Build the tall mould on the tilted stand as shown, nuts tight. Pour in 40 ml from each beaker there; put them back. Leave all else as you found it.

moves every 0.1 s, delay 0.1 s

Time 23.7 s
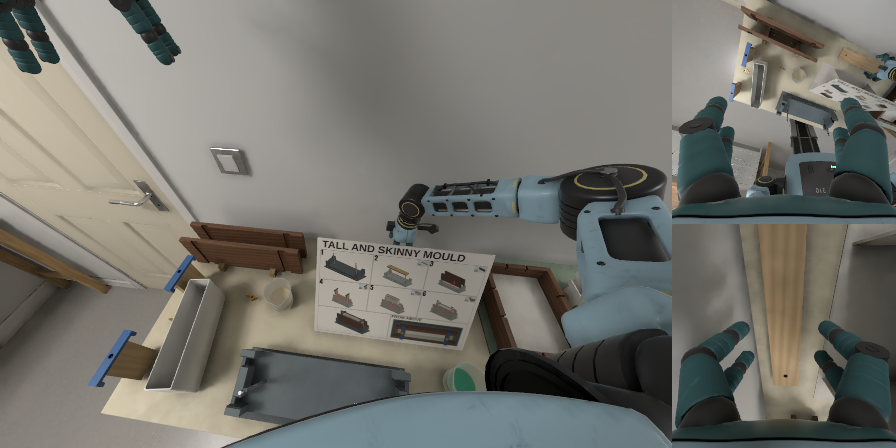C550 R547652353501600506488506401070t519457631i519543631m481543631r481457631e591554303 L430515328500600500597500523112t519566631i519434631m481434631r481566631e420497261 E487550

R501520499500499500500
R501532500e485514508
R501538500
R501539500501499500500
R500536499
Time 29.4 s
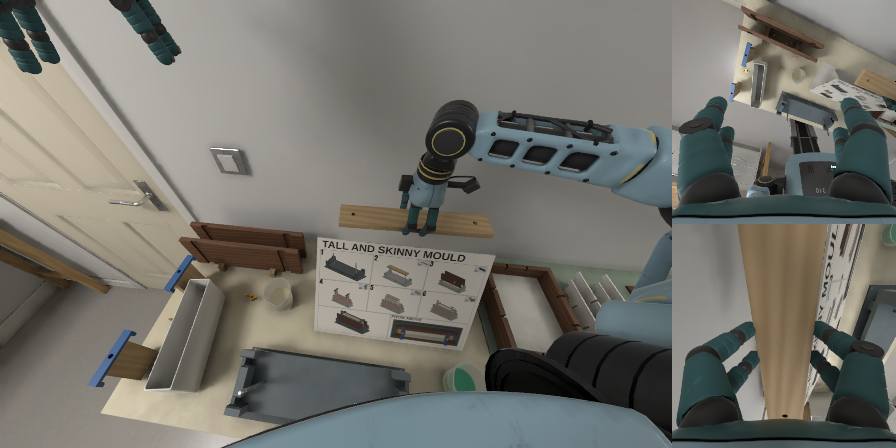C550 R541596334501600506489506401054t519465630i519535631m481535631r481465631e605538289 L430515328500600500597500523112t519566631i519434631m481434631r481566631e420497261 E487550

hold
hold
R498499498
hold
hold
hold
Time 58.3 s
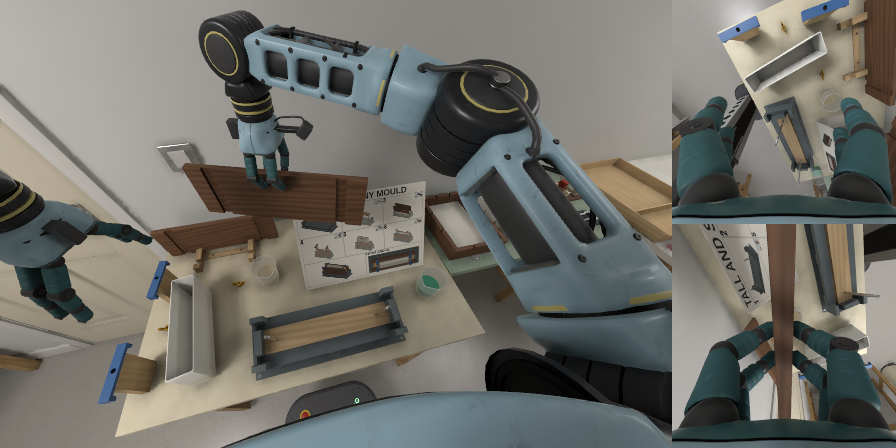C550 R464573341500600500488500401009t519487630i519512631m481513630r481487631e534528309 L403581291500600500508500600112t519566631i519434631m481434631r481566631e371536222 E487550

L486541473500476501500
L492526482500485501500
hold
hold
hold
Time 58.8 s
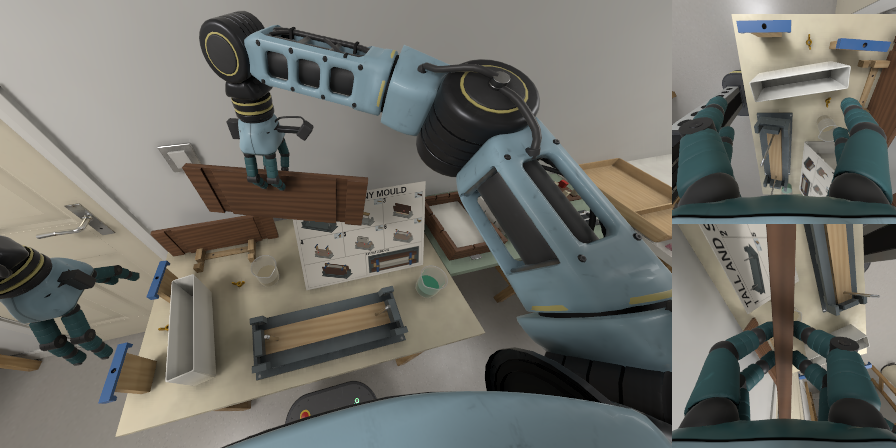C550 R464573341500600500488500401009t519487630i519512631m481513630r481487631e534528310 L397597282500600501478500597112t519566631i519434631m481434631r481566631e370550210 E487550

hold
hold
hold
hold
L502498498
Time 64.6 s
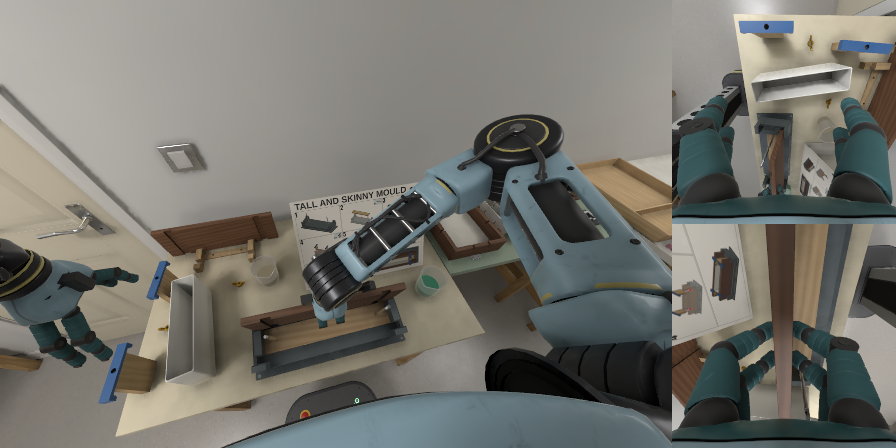C550 R491628297493598519521520404009t519487631i519512631m481513630r481487631e558544316 L397597281500600500477500597112t519566631i519434631m481434631r481566631e370550210 E487550

R499504498503500499500
R499505498503500499500
R498505499
R499504499501500499500
R500504500
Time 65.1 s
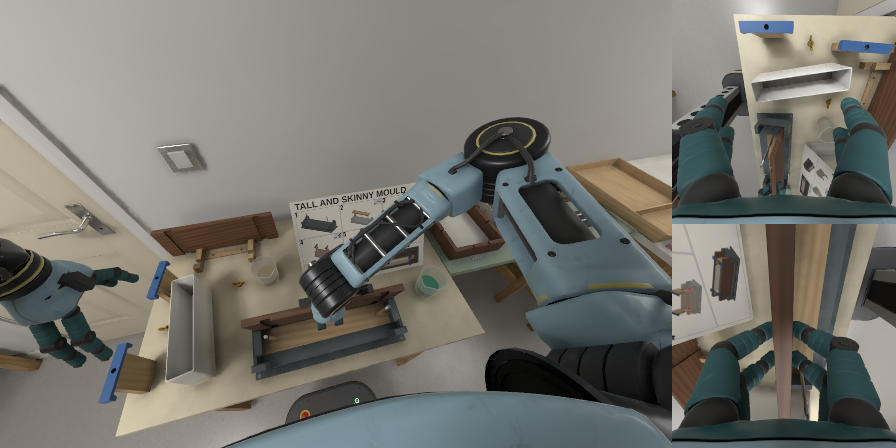C550 R490631296495597522521522405009t519487631i519512631m481513630r481487631e555545316 L397597281500600500477500597112t519566631i519434631m481434631r481566631e370550210 E487550

R500504500
R500505501499500499500
R500505501498500500500t500519491i500466477r500532479
R501504501
R501502500499500500500
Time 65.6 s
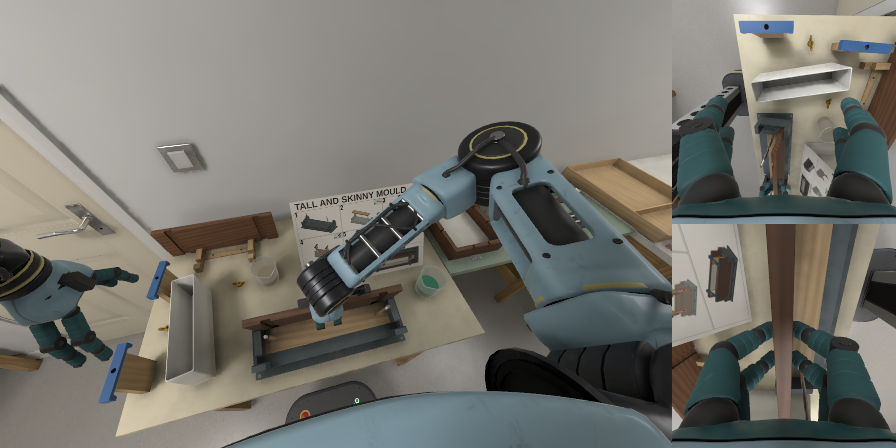C550 R490633297496598520522521405009t519487631i519512631m481513630r481487631e554547316 L397597281500600500477500597112t519566631i519434631m481434631r481566631e370550210 E487550

hold
hold
hold
R501499499499500500500
R501499500499500499500
R501500500
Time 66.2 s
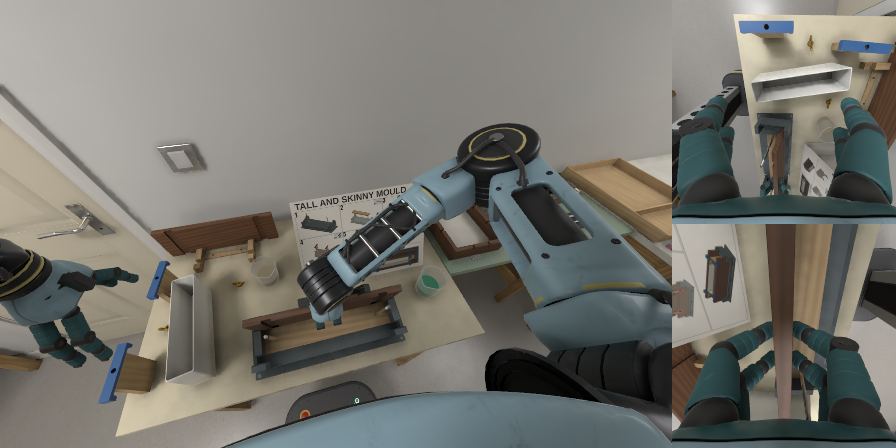C550 R490634297496598519521519404009t519487631i519512631m481513630r481487631e555547316 L397597281500600500477500597112t519566631i519434631m481434631r481566631e370550210 E487550

R501500500499500499500
R501501499
R501501499
R501502499
R501502500
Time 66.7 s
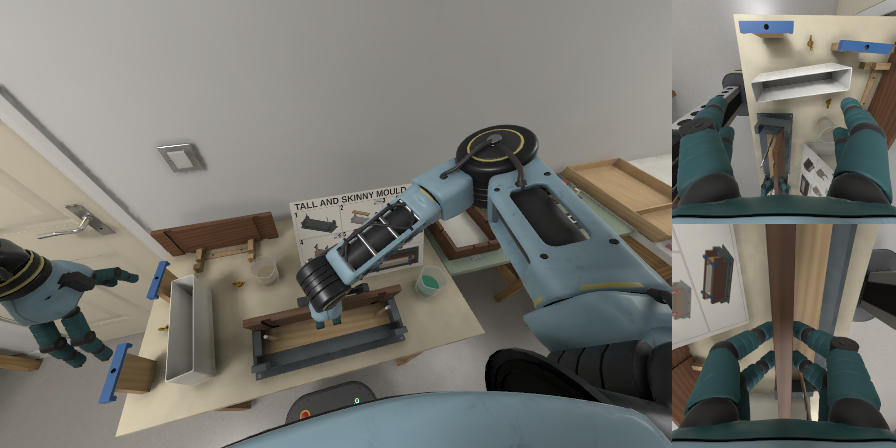C550 R489635298497598518521518404009t519487631i519512631m481513630r481487631e554548316 L397597281500600500477500597112t519566631i519434631m481434631r481566631e370550210 E487550

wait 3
R502500499t500515494i500473485m500475486r500525486
Rt500505498i500490496m500491496r500509496
Rt500499500i500501500m500501500r500499500
Rt500497500i500503500m500503500r500497500
Rt500495500i500505500m500505500r500495500
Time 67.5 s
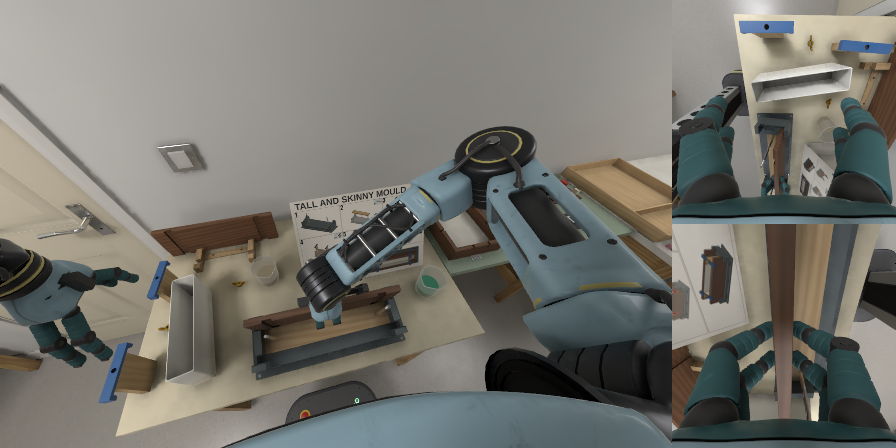C550 R489636298497598518522518404012t519486631i519514631m481514631r481486631e554548316 L397597281500600500477500597112t519566631i519434631m481434631r481566631e370550210 E487550

Rt500492500i500508500m500507500r500492500
Rt500494500i500508500m500507500r500494500
R501500499t500497500i500505500m500504500
hold
hold
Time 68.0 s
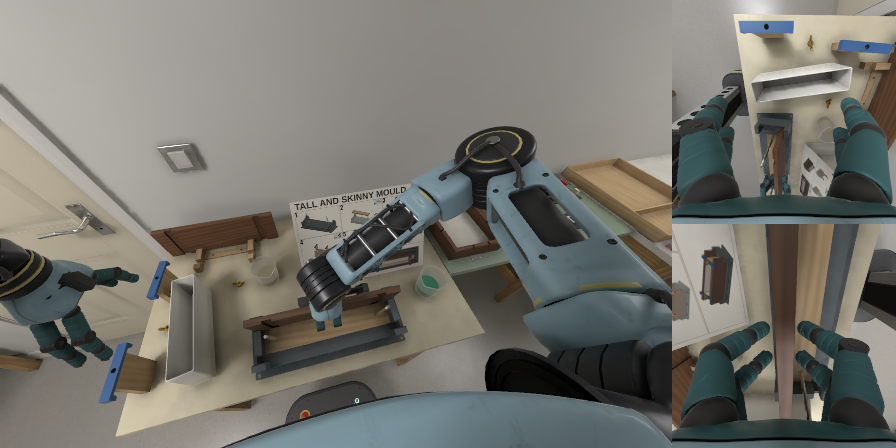C550 R490636298497598518522518404028t519478631i519522631m481522631r481478631e554548316 L397597281500600500477500597112t519566631i519434631m481434631r481566631e370550210 E487550

Ri500499500
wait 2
R502488497
R502476494
R503460492
R503451490
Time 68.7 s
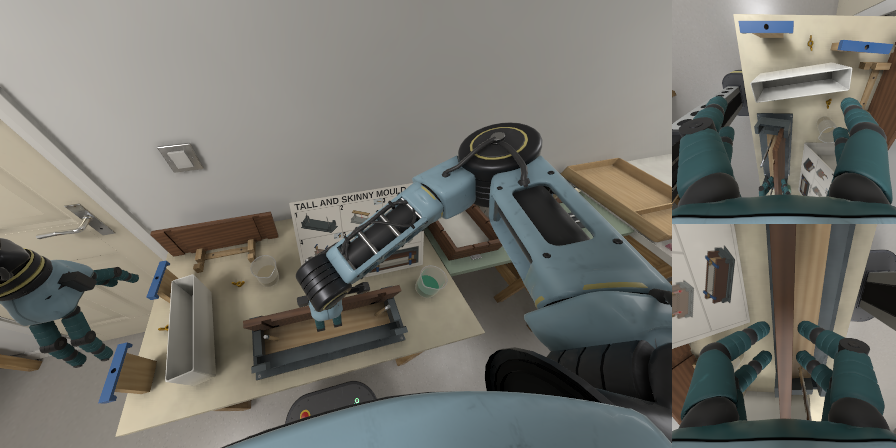C550 R490630297497598518522518404027t519478631i519522631m481522631r481478631e555545316 L397597281500600500477500597112t519566631i519434631m481434631r481566631e370550210 E487550

R504451490e508471496
R503457491
R503471493
R502483496
hold
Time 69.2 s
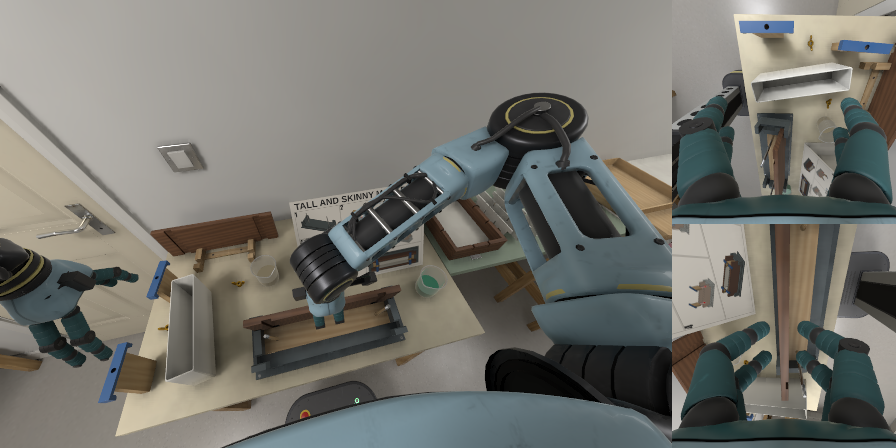C550 R490615294497598518522519404027t519478631i519522631m481522631r481478631e557537315 L397597281500600500477500597112t519566631i519434631m481434631r481566631e370550211 E487550

hold
hold
hold
hold
B506501506
B516503517
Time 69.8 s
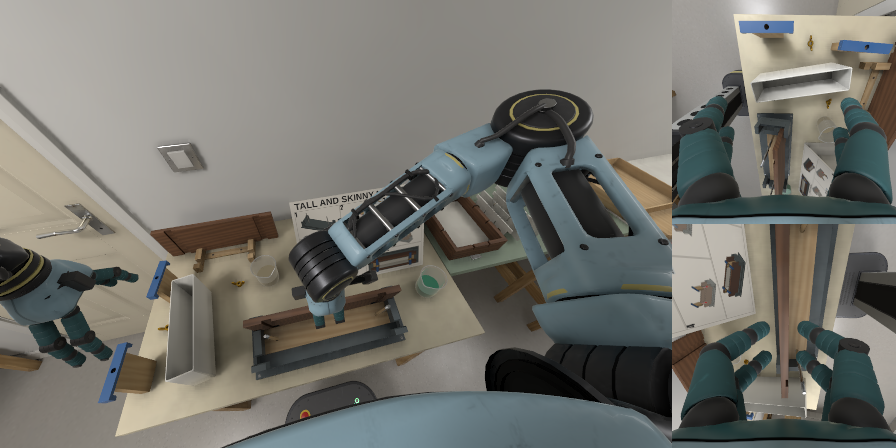C550 R490614294497598518522518404027t519478631i519522631m481522631r481478631e558536315 L397597281500600500477500597112t519566631i519434631m481434631r481566631e370550211 E487550

B527506529
B537509539
B545512547
B550513553
B552513555
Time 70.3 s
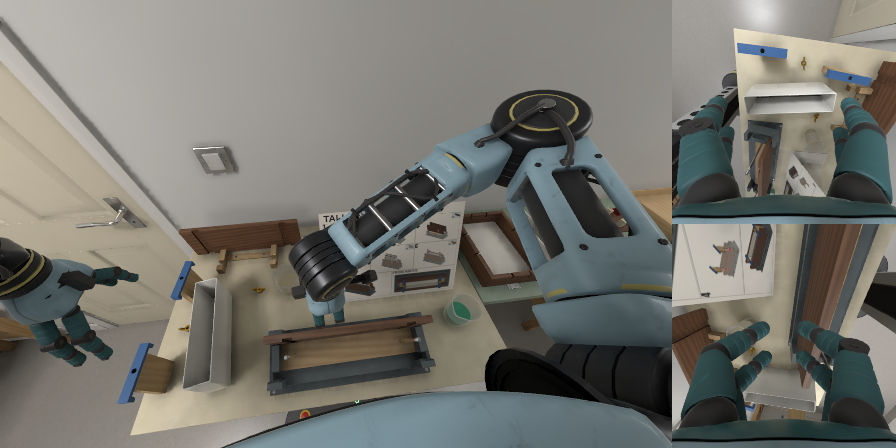C550 R490614294497598518522518404027t519478631i519522631m481522631r481478631e560536311 L397597282500600500477500597112t519566631i519434631m481434631r481566631e370550211 E487550

B552513555
B549513551
B543511545
B534508537
B524506526
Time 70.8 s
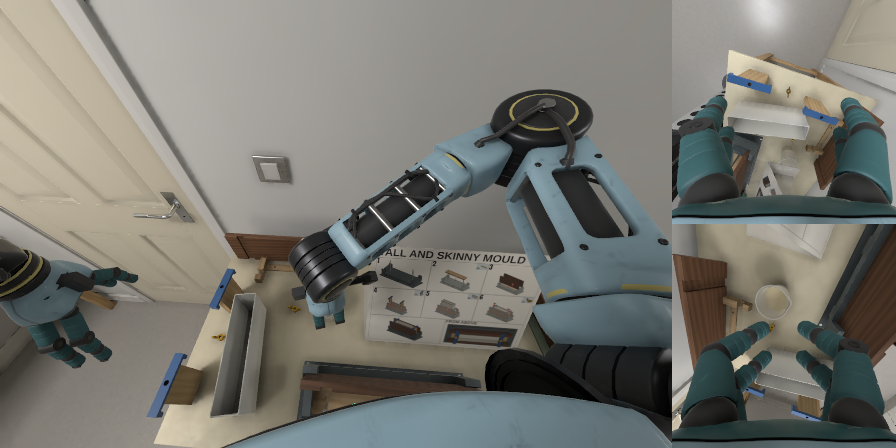C551 R491614293497598518522518404027t519478631i519522631m481522631r481478631e558536313 L397597281500600500477500597112t519566631i519434631m481434631r481566631e371550209 E487550

B513503514
hold
hold
hold
hold
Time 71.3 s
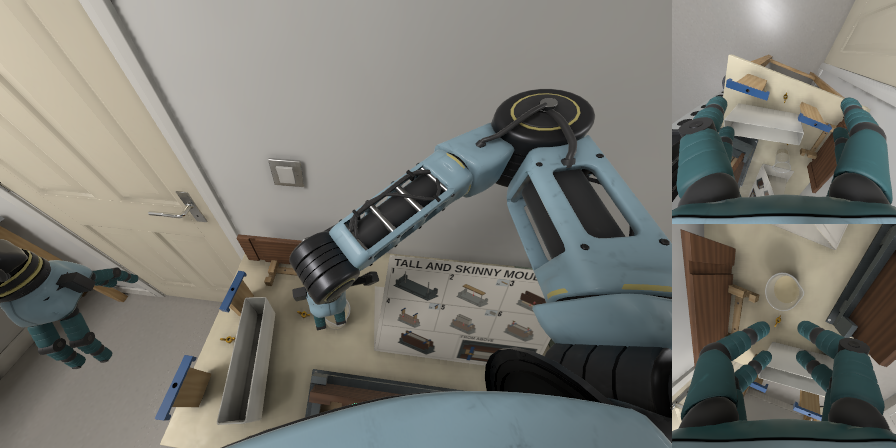C550 R490614294497598518522518404027t519478631i519522631m481522631r481478631e557536315 L397597281500600500477499597112t519566631i519434631m481434631r481566631e369550211 E487550

hold
R495502510500502500500t500498500i500502500m500502500r500498500
R491504518499504500500
R485507531499506500500
R479510543499508501500
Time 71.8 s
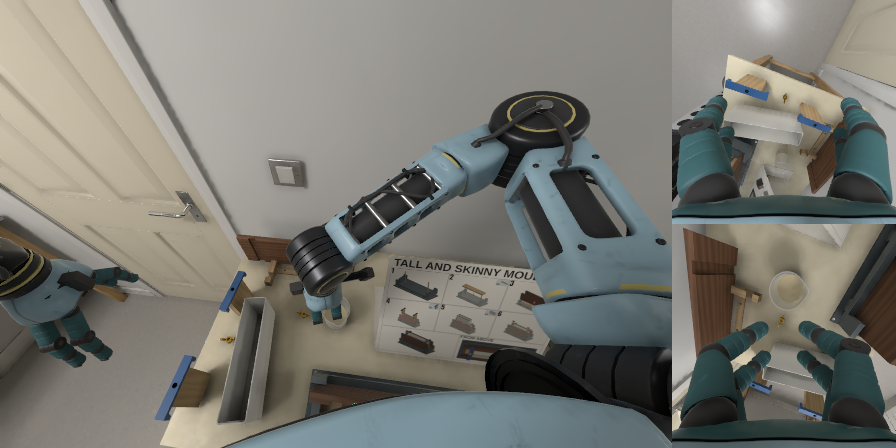C550 R489615297498598517519518403030t519476631i519523631m481523631r481477631e558537315 L397597281500600500477500597112t519566631i519434631m481434631r481566631e370550210 E487550

R474512554499510501500i500501500
R470514561498511501500
R468515564498512501500e474514501
R467515564499512501500e468515500
R467514564499512501500
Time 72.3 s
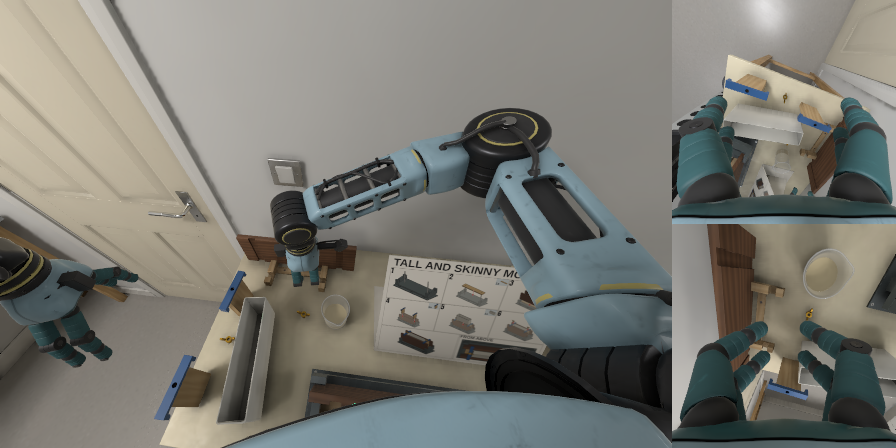C550 R478620318500599514506514401032t519476631i519524631m481524631r481476631e552542316 L397597281500600500477500597112t519566631i519434631m481434631r481566631e370550210 E487550

R467513564499512501500
R469513562499512501500
R472514558500511501500
R483515548500508501500
R493515536
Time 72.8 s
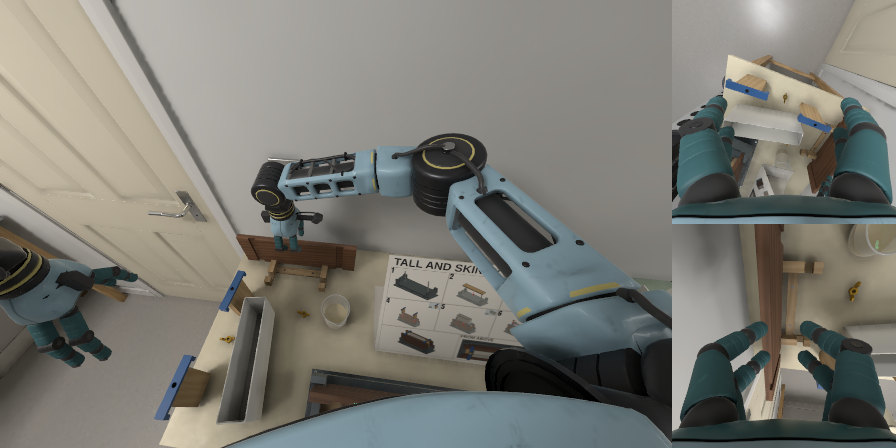C550 R465626344502599511490511401032t519476631i519524631m481524631r481476631e534552313 L397597281500600500477500597112t519566631i519434631m481434631r481566631e370550210 E487550

R501511522
hold
hold
hold
hold
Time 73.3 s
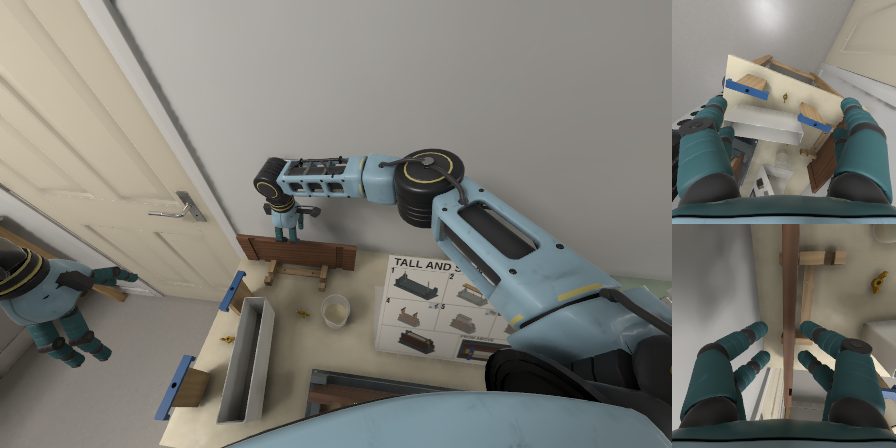C550 R465629350502599511488511401032t519476631i519524631m481524631r481476631e531555312 L397596281500600500477500597112t519566631i519434631m481434631r481566631e370550210 E487550

hold
R502507498
R502515497501500500500
R503524497e495511497
R502528497e495512495
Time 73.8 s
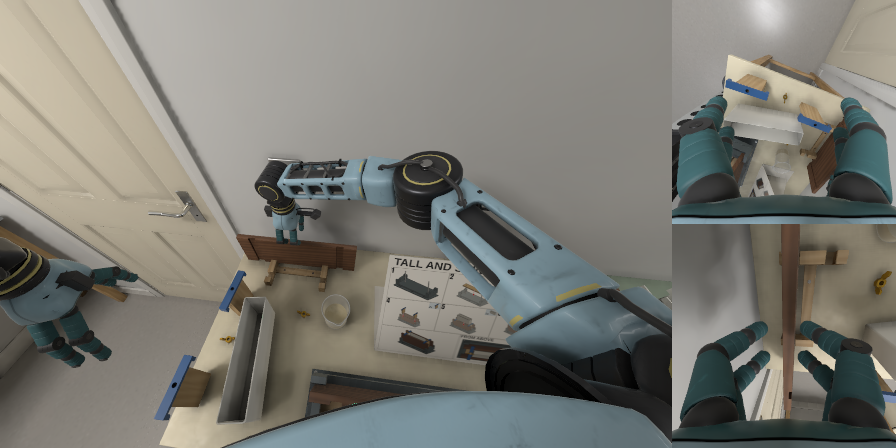C550 R465633350502599512488512401032t519476631i519524631m481524631r481476631e531556312 L397597281500600500477500597112t519566631i519434631m481434631r481566631e370550210 E487550

R502528497
R501527498
R502523498
R501520499
R502513499
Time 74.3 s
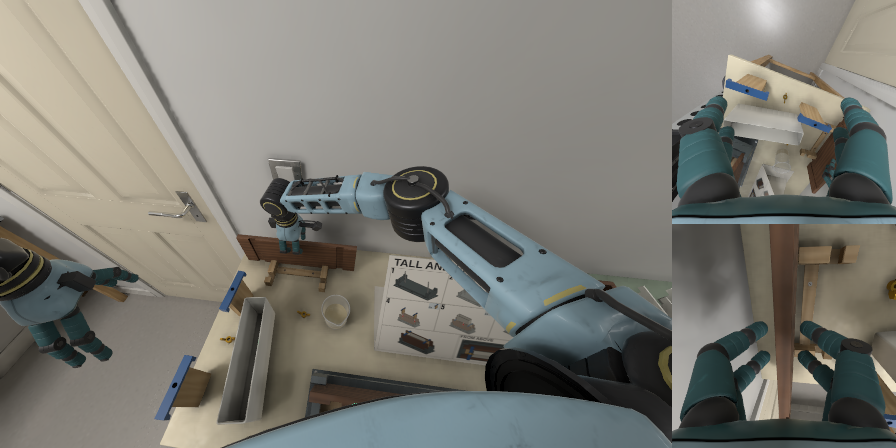C550 R465643350502599512488512401032t519476631i519524631m481524631r481476631e529562310 L397597281500600500477500597112t519566631i519434631m481434631r481566631e370550210 E487550

R502507499
hold
hold
hold
Rt500504500i500494500m500496500r500505500
R501499499
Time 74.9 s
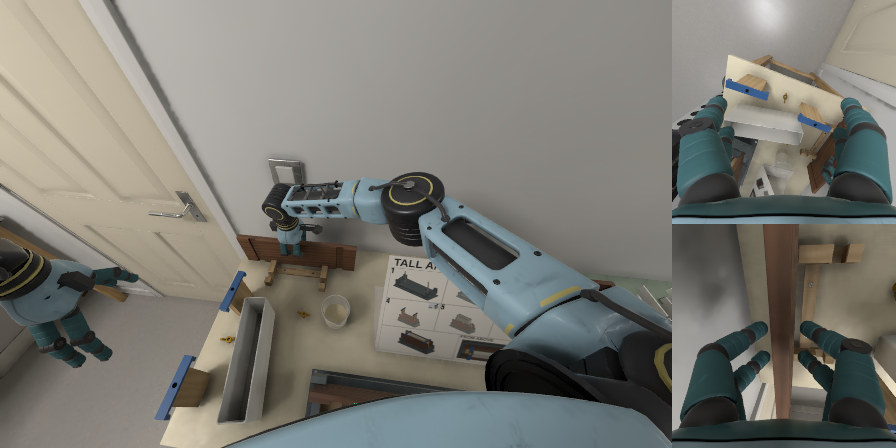C550 R465645350502599512488512402031t519477631i519523631m481523631r481477631e528563310 L397597281500600500477500597112t519566631i519434631m481434631r481566631e370550210 E487550

Rt500504500m500496500r500505500
Rt500504500i500494500m500496500r500505500
Rt500504500i500494500m500496500r500505500
Rt500504500i500494500m500496500r500505500
Rt500504500i500494500m500496500r500505500
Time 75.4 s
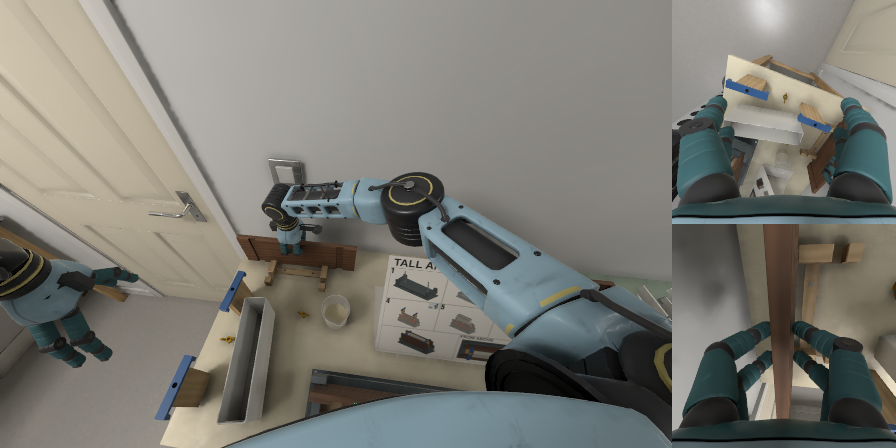C550 R465645350502599512488512402017t519483631i519516631m481518631r481483631e528563310 L397597281500600500477500597112t519566631i519434631m481434631r481566631e370550210 E487550

Rt500504500i500500499m500496500r500502500
Rt500504500i500500499m500496500r500499500
Rt500499500m500498500
Rt500508497i500483494m500488495r500514494
Rt500516492i500471486m500476488r500527487
Rt500523488i500465479m500468481r500535480
Rr500533480
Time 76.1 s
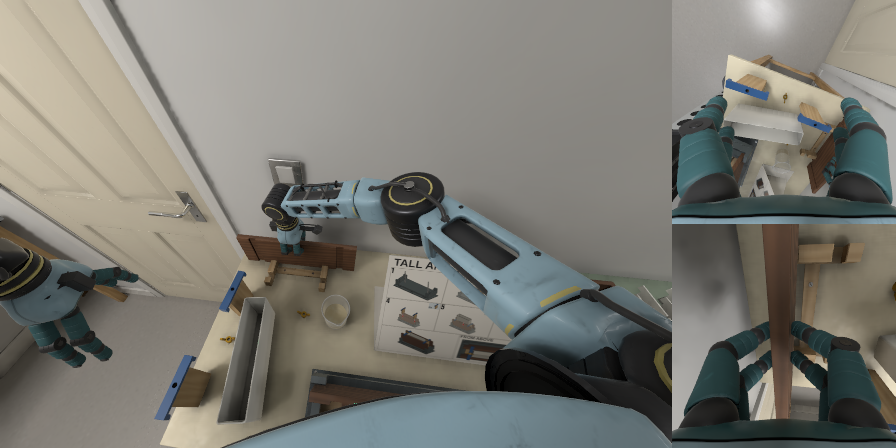C550 R465645350502599512488512401011t519486631i519513631m481513630r481486631e528563310 L397597281500600500477500597112t519566631i519434631m481434631r481566631e370550210 E487550

hold
hold
R502492499t500521489
R502484499
R501470500
R501458499
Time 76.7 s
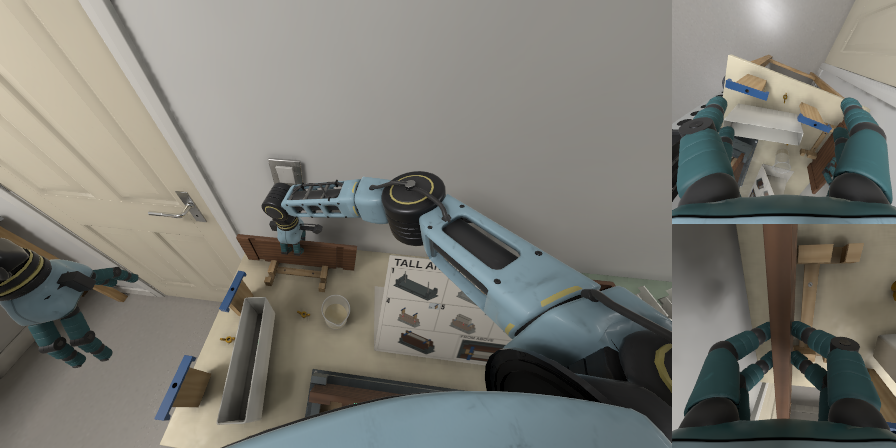C550 R465644349502599512488512401010t519487630i519513631m481513630r481487631e529562310 L397597281500600500477500597112t519566631i519434631m481434631r481566631e370550210 E487550

R501443499e509470507
R502434498e510464507
R501428498e509461504
R501426498e507463502
R501425498e505466500
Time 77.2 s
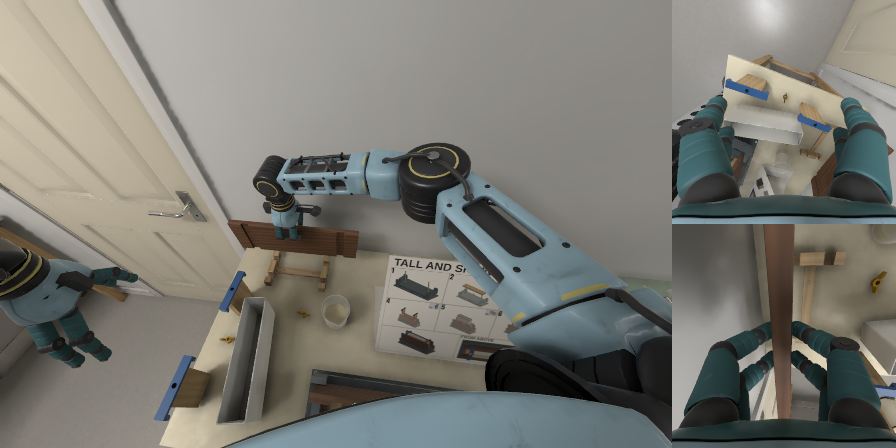C550 R465624349502599513488513402009t519487630i519513631m481513630r481487630e533551313 L397597281500600500477500597112t519566631i519434631m481434631r481566631e370550210 E487550

R502425499e503466498
R502425499e501468496
R501425498e498466493
R501426498
R501428498
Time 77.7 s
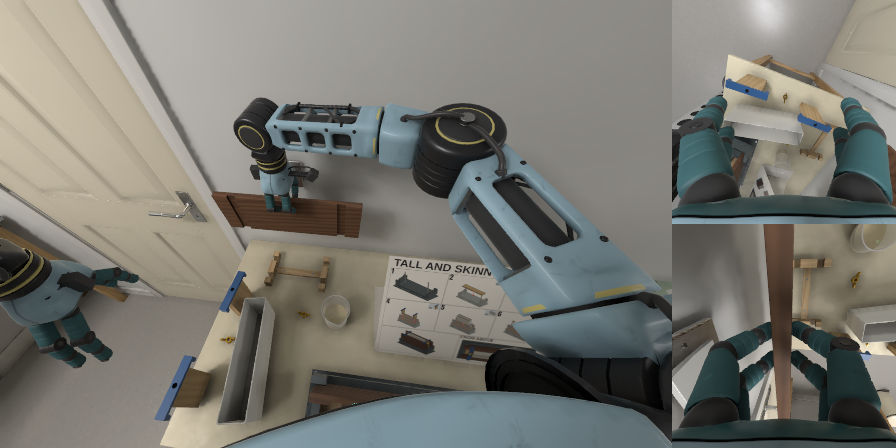C550 R465597350502599513488513402009t518487630i519513631m481513630r481487630e535538313 L397597281500600500477500597112t519566631i519434631m481434631r481566631e370550210 E487550

R501437498
R501449497
R502466498m500469480
hold
hold
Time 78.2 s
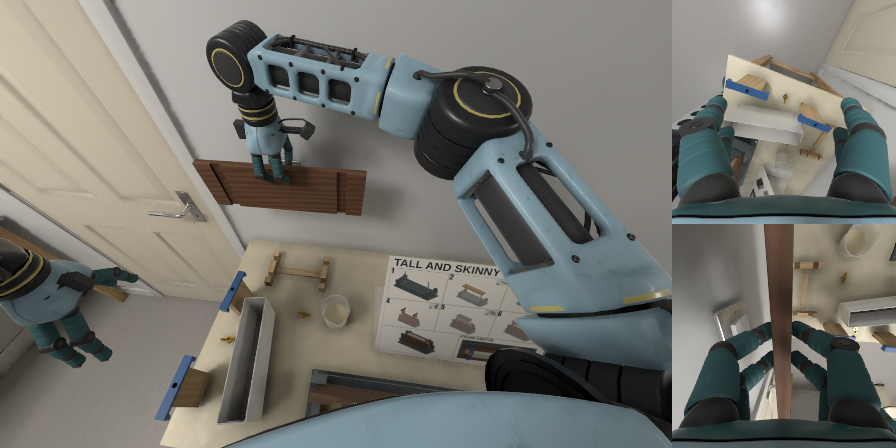C550 R465574350502599512488512401009t518487630i519513631m481513630r481487630e533529310 L397597281500600500477500597112t519566631i519434631m481434631r481566631e370550210 E487550

hold
hold
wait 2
R502498497
hold
hold
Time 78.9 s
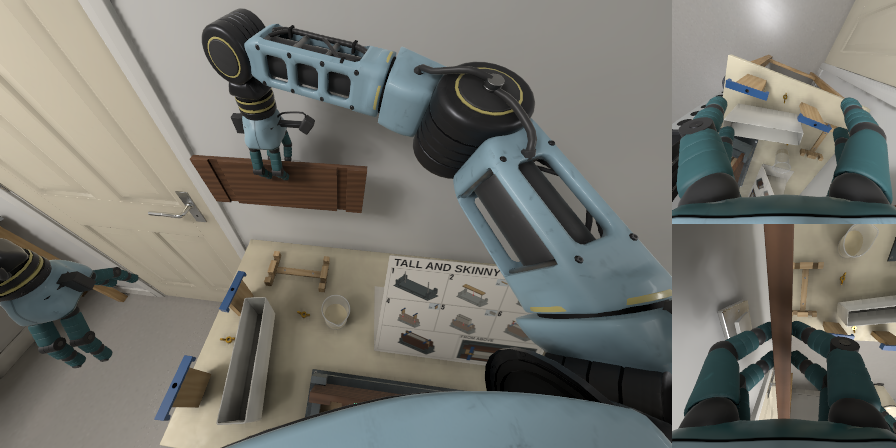C550 R465573349502599512488512401009t518487630i519513631m481513630r481487630e533528309 L397597281500600500477500597112t519566631i519434631m481434631r481566631e370550210 E487550

hold
B499500499
B493499494
B481498483
B467497471
B454496460
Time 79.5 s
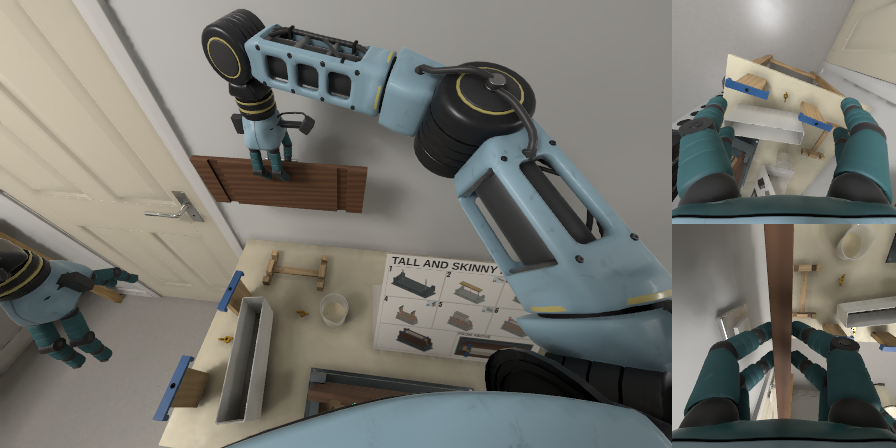C551 R465573348502599512488512401009t518487630i519513631m481513630r481487630e537528305 L398597280500600500477500597112t519566631i519434631m481434631r481566631e372550207 E487550

B445495452
R505496493 B439495447
B436495444
B437495445
B442495449
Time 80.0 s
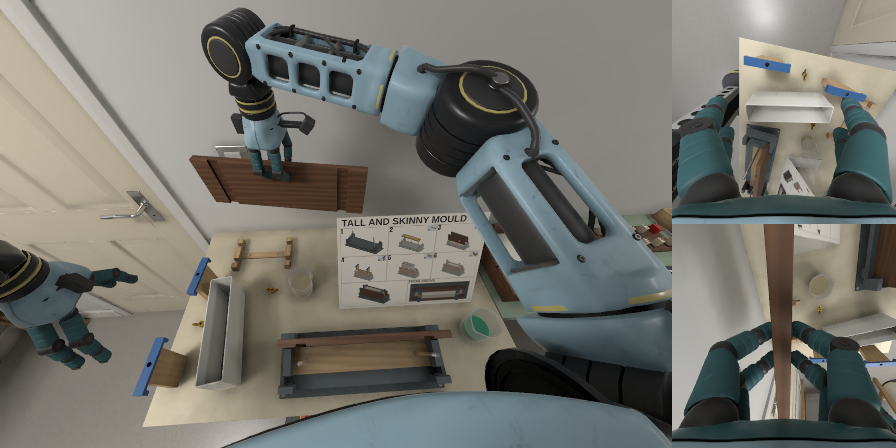C550 R465572349502599512488512401009t518487630i519513631m481513630r481487630e535528306 L397597281500600500477500597112t519566631i519434631m481434631r481566631e370551209 E487550

B450496455
B460496464
B472497476
B486498489
hold
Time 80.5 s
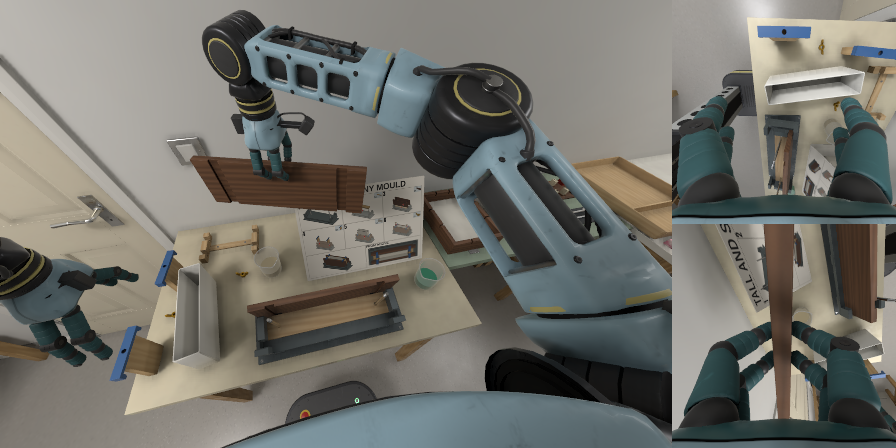C550 R465573350502599512488513402009t519487630i519513631m481513630r481487630e532529311 L397597282500600500477500597112t519566631i519434631m481434631r481566631e369550212 E487550

hold
hold
hold
hold
Rt500520490i500467480m500468479
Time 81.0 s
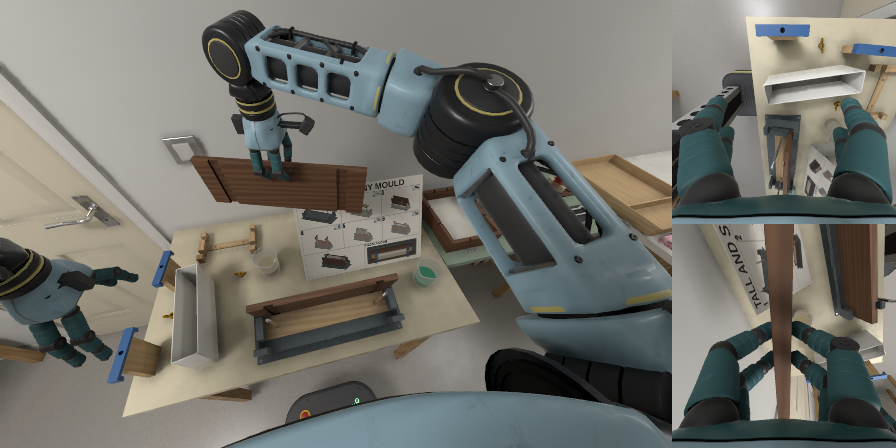C551 R465573349502599512488512401009t518487630i519513631m481513630r481487630e534528308 L397597281500600500477500597112t519566631i519434631m481434631r481566631e371550209 E487550

hold
hold
hold
hold
hold
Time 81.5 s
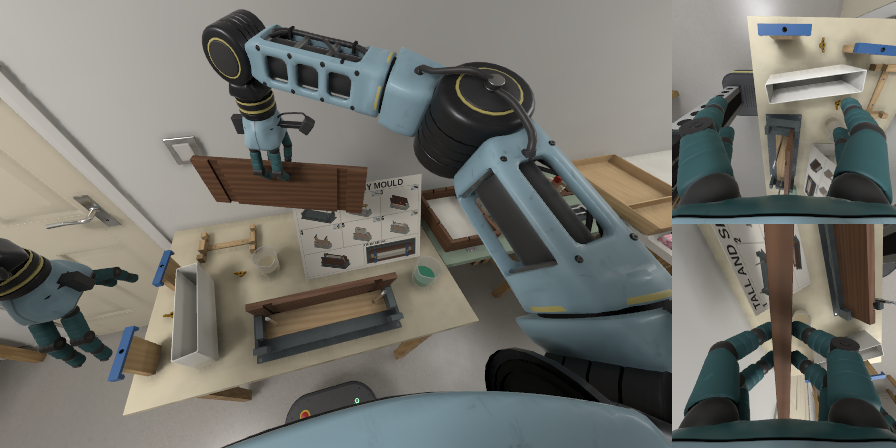C550 R465573349502599512488512401009t518487630i519513631m481513630r481487630e533528309 L397597281500600500477500597112t519566631i519434631m481434631r481566631e370550210 E487550

hold
R506497489500509501500
R509498481500519502500
R512498472500529504500
R515498467500535505500
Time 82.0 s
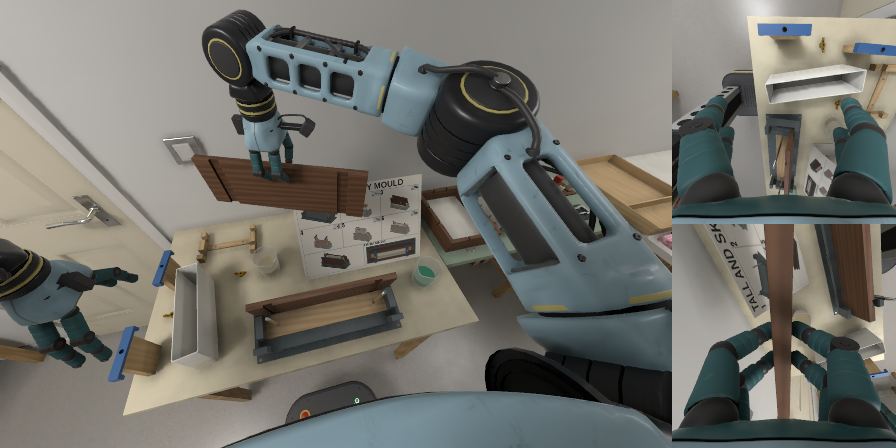C550 R466573347502599512481512403009t518487630i519513631m481513630r481487630e535528310 L397597281500600500477500597112t519566631i519434631m481434631r481566631e370550210 E487550

R517498463500539505500e526491502
R518498461500541505500e524491501
R518498461499541505500e523489499
R517498461499541505500
R517498461499541505500
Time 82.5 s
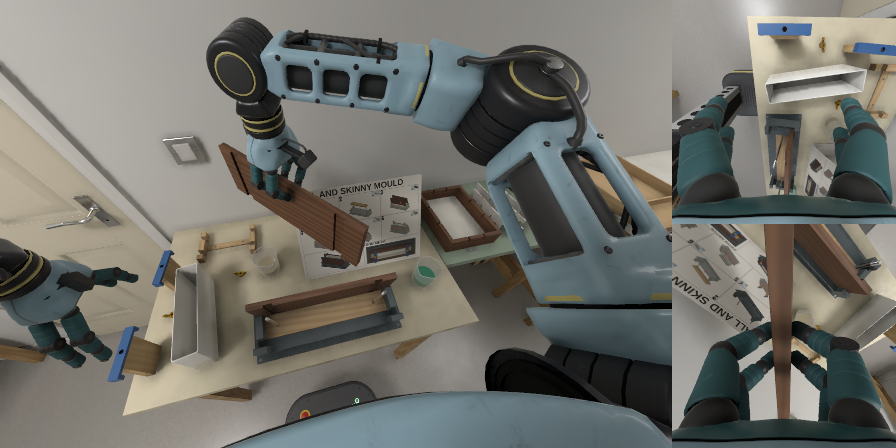C550 R471573333501599512432510427009t518487630i519513631m481513630r481487630e547524311 L397597281500600500477500597112t519566631i519434631m481434631r481566631e370550210 E487550

R517498461499542505500
R517498461499542506500
R518498461499542506500e518489495
R518498461499541506500e517487494
R517498461499541505500e516486493
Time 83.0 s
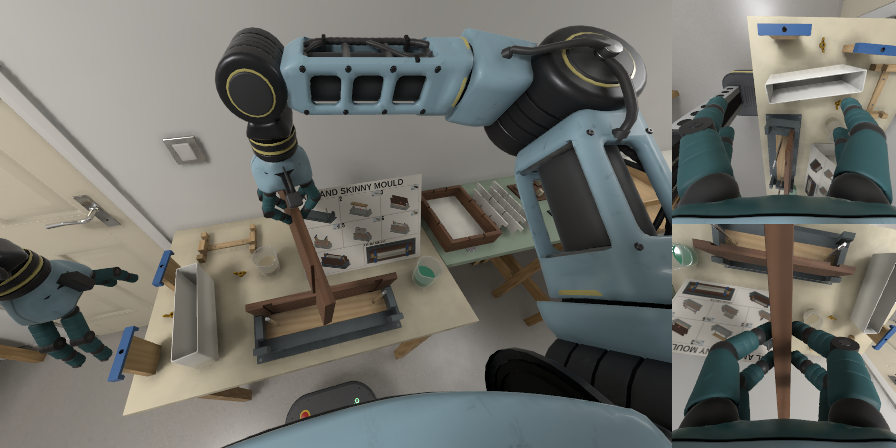C550 R477573320500599511405504469009t518487630i519513631m481513630r481487630e553521310 L397597281500600500477500597112t519566631i519434631m481434631r481566631e370550210 E487550

R517498461499541505500e514486492
R517498461499542505500e513487492
R517498461499542505500e513486491
R517498461499542505500e512485490
R517498461499541505500e511485489
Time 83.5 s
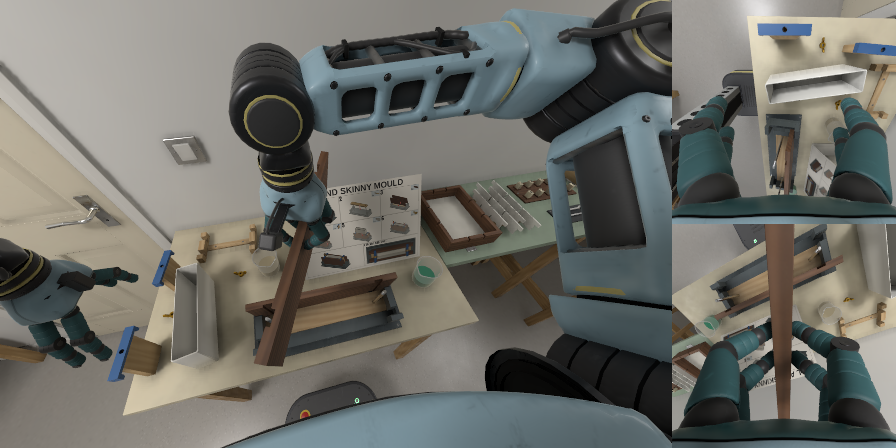C550 R483573304499599511404496529009t518487630i519513631m481513630r481487630e560515306 L397597281500600500477500597112t519566631i519434631m481434631r481566631e370550210 E487550

R517498461500541505500e510484488
R517498461500541506500e510483487
R517498461500541506500e509482486
R517502462499541506500e507482485
R517508463499541505500e504483485
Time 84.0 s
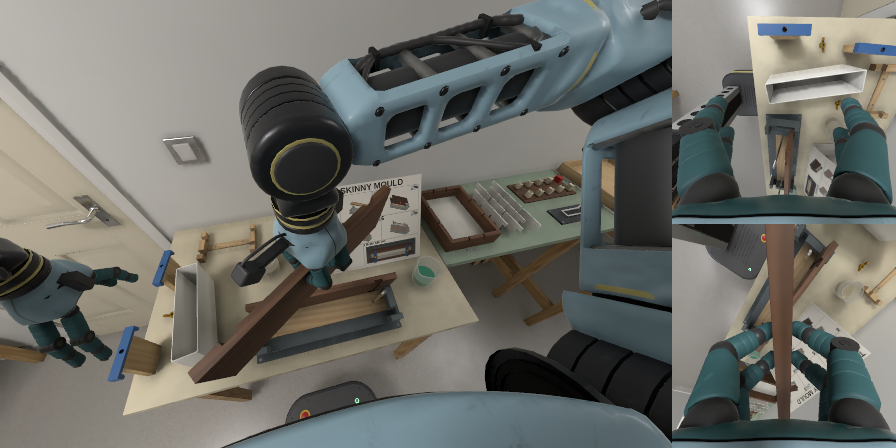C550 R489573289498599512434490574009t518487630i519513631m481513630r481487630e564508301 L397597281500600500477500597112t519566631i519434631m481434631r481566631e370550210 E487550

R515523467499539505500e499487489
R513539472499535504500e491491494
R509555483499526503500i500467481m500467478r500531481e482499502
R506566493499516502500e474506509
R503572501e467514514
